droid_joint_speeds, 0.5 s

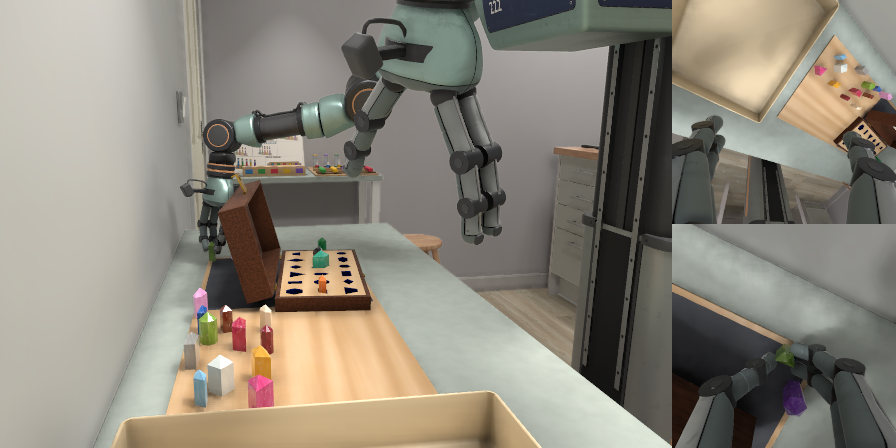R joints 31 24 47 27 -75 45, 568 -449 52, 13 7 -99, 46 -89 0, 14, tips 0 -16 145, 12 15 147, -12 14 147. L joints 0 48 130 68 -107 157, 364 281 279, 0 -26 -97, 50 -84 22, 126, tips 0 75 145, 12 -74 147, -12 -74 147. Torso joints 853. Base. Camera 507 722 348, -17 -96 -21, -98 17 0

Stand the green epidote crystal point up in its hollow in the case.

[0.02, 0.03, 0.14, 0.01, -0.16, 0.05, 1.00, 0.000, 0.000, 0.000, 0.000, 0.000, 0.000, 0.000, 0.000, 0.000, 0.00, 0.00, 0.00, 0.00, 0.00, 0.00, 0.00, 0.000, 0.000, 0.000, 0.000, 0.000, 0.000, 0.000, 0.000, 0.000, 0.000, 0.000, 0.000, 0.000]
